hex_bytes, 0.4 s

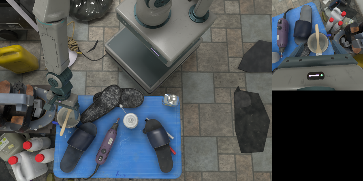R -302 946 74, -16 84 -51, -96 0 29, 99. Camera 1075, 0 98 18, 100 0 0

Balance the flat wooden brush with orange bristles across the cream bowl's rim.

8CD7FB614800800800009
